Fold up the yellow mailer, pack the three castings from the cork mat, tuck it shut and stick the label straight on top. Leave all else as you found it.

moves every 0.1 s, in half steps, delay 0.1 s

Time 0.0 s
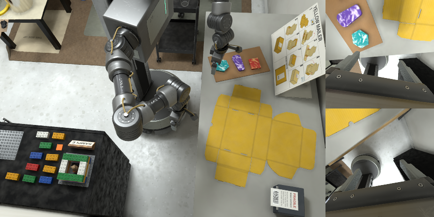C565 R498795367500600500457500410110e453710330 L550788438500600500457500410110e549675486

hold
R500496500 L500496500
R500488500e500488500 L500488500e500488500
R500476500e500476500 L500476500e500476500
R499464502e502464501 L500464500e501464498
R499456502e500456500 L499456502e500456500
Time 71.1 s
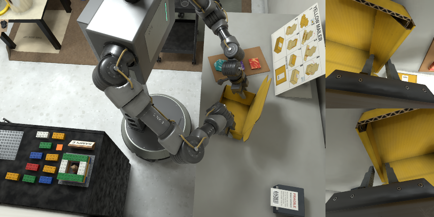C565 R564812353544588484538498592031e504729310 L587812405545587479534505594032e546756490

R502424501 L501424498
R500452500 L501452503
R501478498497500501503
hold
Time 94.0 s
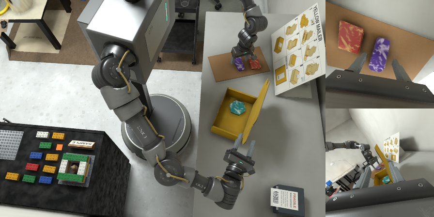C565 R569764331545500589585532458050e487729294 L587821463500600500403500475068e572718512

L500518500
L500510500
hold
hold
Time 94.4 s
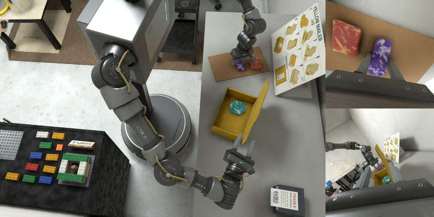C565 R569764331545500589585532458050e487729294 L587825463500600500403500475048e572721511

L500500500500500500490
L500500500500500500492
L500500500500500500490
L500498500
L500490500
L500456500
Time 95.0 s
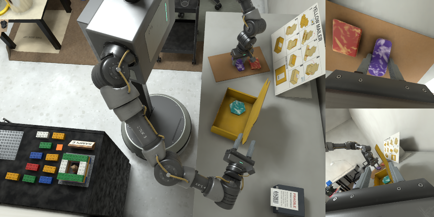C565 R569764331545500589585532458050e487729294 L587825463500600500403500475047e571721511

L500424500e512456521
L500438500e512462516
L498472499500500500500
hold
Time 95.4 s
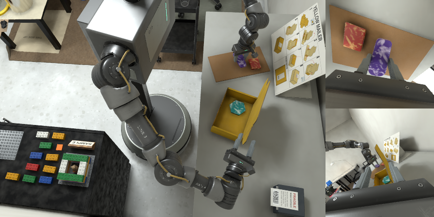C565 R569763331545500589585532458050e487729294 L587814463500600500403500475047e573714514

hold
hold
L489480457500506500500
L475460412500514500500
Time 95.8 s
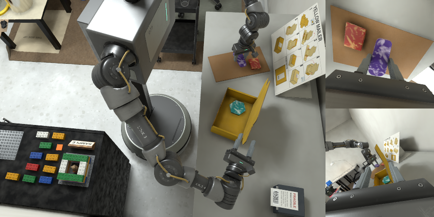C565 R569764331545500589585532458050e487729294 L587814463500600500403500475047e573714514

L468446383500518500500
L468450383500518500500e534470398
L468458381500518500500e534460385
L468468383500520500500e526460378
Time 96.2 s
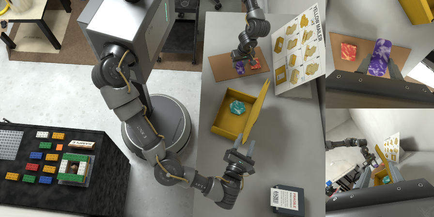C565 R569764331545500589585532458050e487729294 L581805443500600500401500485047e578712499

L465480384500520500500e511480380
L466488380500520500500e500482374
L465496378500520500500e491482369
L466496374500520500500e480486370
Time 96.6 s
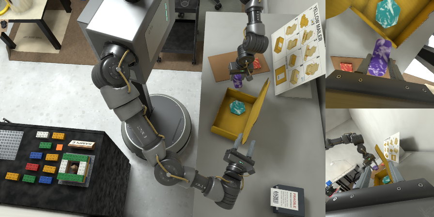C565 R569764331545500589585532458050e487729294 L575800420500600500400500499047e581706474

L466498376500518500500e470498377
L465498378500516500500e460502382
L466500380498516499500e451502382
L468502387498512499500e445500388
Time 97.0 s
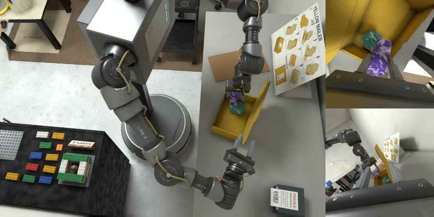C565 R569764331545500589585532458050e487729294 L568800394500600501401500512047e575705448

L472510401
L476522415500502500500
L488552452
L495580482
